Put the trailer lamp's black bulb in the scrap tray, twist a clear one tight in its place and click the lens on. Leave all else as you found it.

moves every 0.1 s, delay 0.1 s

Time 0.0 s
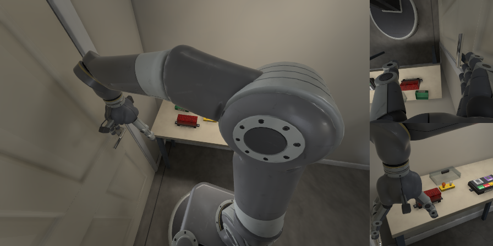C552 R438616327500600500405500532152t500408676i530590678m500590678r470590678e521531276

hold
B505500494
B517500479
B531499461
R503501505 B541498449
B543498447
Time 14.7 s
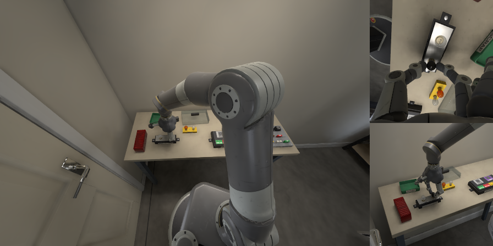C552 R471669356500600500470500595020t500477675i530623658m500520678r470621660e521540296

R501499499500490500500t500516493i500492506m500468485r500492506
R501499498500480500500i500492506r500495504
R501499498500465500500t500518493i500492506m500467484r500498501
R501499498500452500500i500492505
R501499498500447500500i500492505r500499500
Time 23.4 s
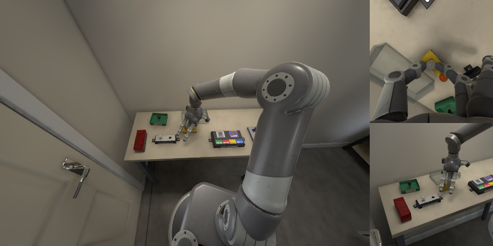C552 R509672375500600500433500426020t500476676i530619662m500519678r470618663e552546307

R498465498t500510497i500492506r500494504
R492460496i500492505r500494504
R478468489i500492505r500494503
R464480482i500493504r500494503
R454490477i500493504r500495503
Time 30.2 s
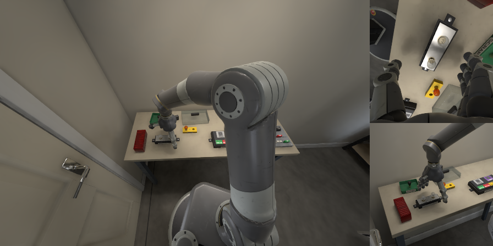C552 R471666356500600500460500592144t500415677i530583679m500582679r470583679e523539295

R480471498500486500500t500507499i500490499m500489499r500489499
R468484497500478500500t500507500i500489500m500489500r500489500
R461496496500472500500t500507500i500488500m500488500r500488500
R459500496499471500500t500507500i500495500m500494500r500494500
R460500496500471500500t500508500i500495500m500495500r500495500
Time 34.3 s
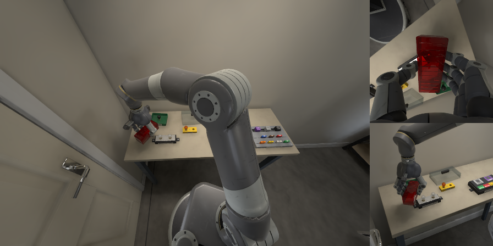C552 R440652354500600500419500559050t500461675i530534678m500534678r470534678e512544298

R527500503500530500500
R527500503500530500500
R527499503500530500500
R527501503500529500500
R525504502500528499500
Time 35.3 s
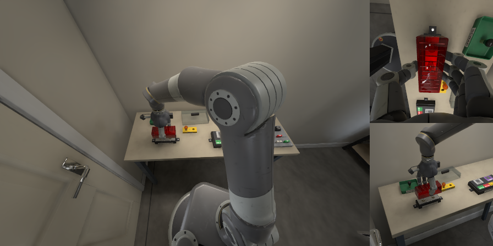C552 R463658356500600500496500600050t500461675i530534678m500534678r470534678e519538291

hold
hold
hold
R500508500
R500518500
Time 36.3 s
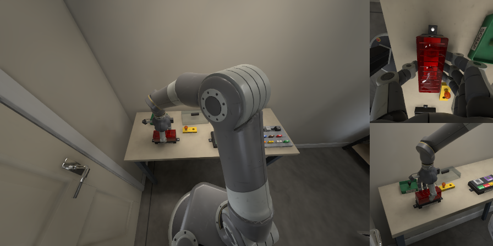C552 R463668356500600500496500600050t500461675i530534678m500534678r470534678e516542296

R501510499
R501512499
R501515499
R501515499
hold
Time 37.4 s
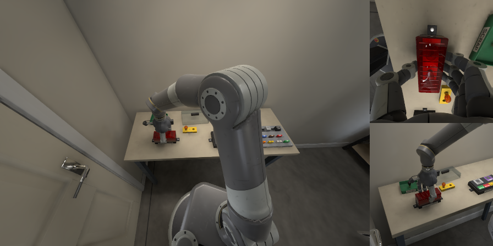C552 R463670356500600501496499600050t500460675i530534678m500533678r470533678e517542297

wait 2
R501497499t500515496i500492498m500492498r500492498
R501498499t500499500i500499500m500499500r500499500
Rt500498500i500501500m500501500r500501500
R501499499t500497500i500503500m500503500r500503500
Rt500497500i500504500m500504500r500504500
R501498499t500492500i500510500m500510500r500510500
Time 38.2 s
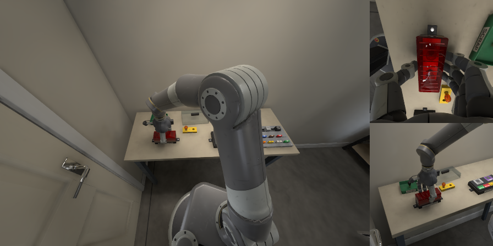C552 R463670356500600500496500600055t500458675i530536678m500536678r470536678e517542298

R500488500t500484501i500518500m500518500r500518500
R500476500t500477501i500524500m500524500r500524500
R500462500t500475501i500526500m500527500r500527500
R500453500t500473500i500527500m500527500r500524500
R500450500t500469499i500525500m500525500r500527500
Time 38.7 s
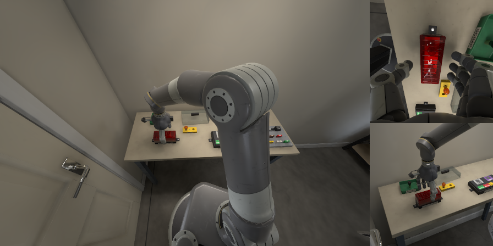C552 R463661356500600500496500600099t500438677i530560679m500560679r470560679e519539293

R500452500t500479500i500518500m500518500r500522499
R500461500r500515499
R500472500t500494498i500507499m500507499
R500486500t500497499
R500496500
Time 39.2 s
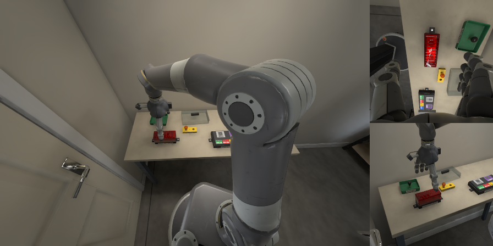C552 R463637356500600500496500600152t500409676i530588678m500589678r470591678e523534285

hold
hold
hold
hold
hold
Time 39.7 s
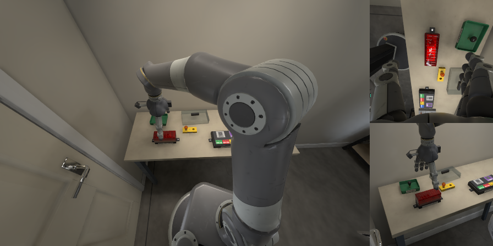C552 R463636356500600500496500600152t500407676i530590678m500590678r470591678e523534285

hold
hold
hold
hold
hold
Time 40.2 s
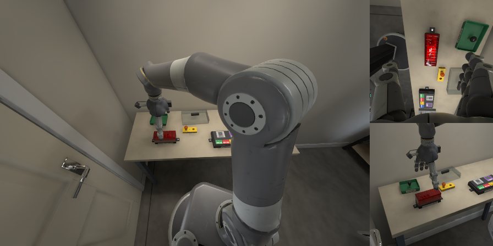C552 R463636356500600500496500600152t500407676i530590678m500590678r470591678e523534285

done
